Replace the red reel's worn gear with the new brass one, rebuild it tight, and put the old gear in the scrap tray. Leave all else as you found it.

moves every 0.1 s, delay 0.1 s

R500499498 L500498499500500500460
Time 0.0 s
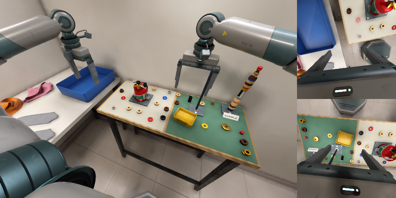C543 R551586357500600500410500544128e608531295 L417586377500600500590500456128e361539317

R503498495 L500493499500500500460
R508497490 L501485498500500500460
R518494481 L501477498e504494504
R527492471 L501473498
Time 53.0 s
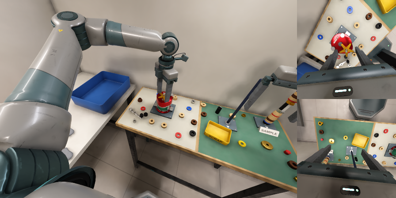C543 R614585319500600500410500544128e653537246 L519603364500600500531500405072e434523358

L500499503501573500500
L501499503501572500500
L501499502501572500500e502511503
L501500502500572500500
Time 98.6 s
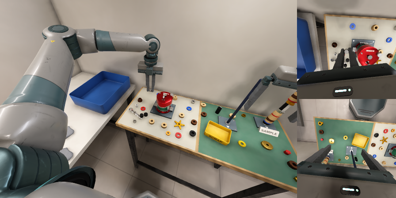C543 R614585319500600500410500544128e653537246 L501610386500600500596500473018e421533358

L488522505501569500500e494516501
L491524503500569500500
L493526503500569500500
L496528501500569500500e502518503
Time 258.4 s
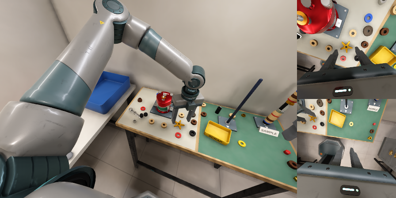C543 R597571285500600500593500463029e654518225 L542625340500600501599500516072e469515354

hold
L499506499500501500500
L499513499499502500500
L499521500499503500500
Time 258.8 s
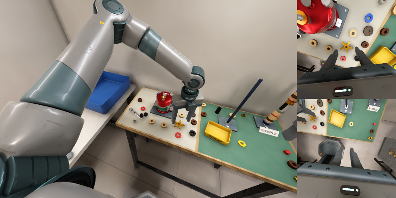C543 R597571286500600500593500463029e654518225 L542626340500600501599500516072e469516355

L499524500
L499521500
L499516499
L499508500
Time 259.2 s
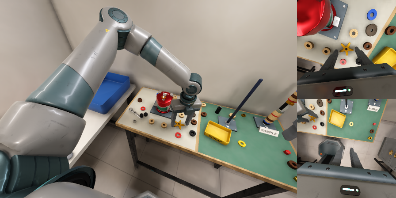C543 R597571285500600500593500463029e654518225 L542633340500600500599500514072e471521356

hold
L498501500
hold
L498500499500500500460
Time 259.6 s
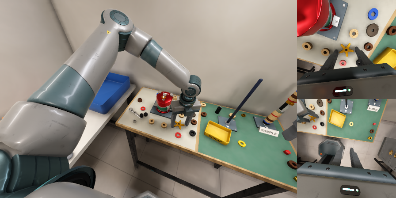C543 R597571285500600500593500463029e654518225 L542635340500600500599500514072e472523356

L499499499500500500460
L499499499500500500490
L499499499500500500490
L499496500501500500490
L499490500
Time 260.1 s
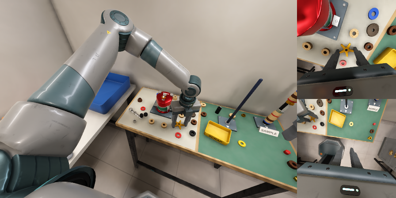C543 R597571285500600500593500463029e654518225 L542635340500600500599500514059e472523356

L499485500e499490497
L499482499e497489497
L499484499e497491498
Le498495499
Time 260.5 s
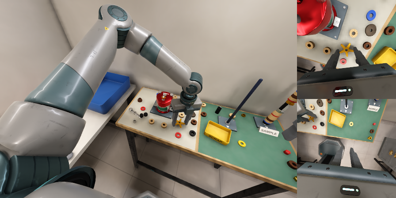C543 R597571285500600500593500463029e654518225 L542631340500600501599500514059e471520356

hold
L499498500
hold
hold
L499490500500496500500
